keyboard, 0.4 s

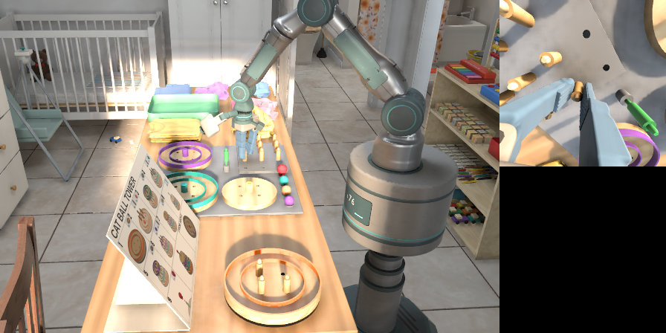R -17 779 1549, 0 100 1, -74 1 -68, 16. Base. Camera 823, 0 47 88, 100 -1 0

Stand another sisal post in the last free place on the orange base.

> d3 r23 s9 x5
